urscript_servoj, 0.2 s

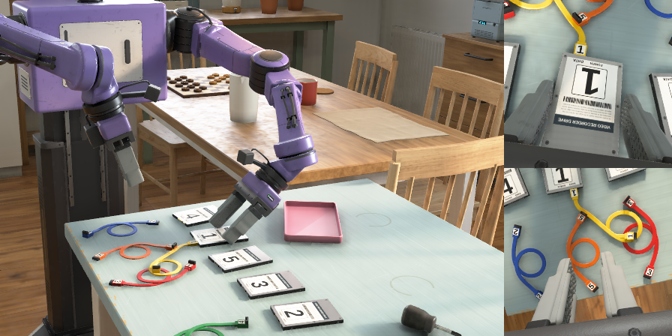R joints 112 25 58 69 110 77 -74, 624 -113 162, 4 32 -95, 99 -14 0, 28. L joints 76 24 84 49 -20 -77 111, 618 76 19, -10 -72 -69, -99 13 1, 69. Torso joints 714. Camera 1819 -541 598, -83 47 -32, 49 87 2
servoj([1.9537, 0.4413, 1.0103, 1.2006, 1.9274, 1.3485, -1.2881]) # right
rq_move(179) # right
servoj([1.3327, 0.4198, 1.4591, 0.8508, -0.3534, -1.3472, 1.9453]) # left
rq_move(68) # left
set_torso([0.714])

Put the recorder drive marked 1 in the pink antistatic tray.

servoj([1.9528, 0.4279, 1.0141, 1.1926, 1.9284, 1.3502, -1.2815]) # right
servoj([1.3697, 0.4069, 1.4609, 0.8168, -0.3244, -1.3994, 1.9753]) # left
rq_move(95) # left
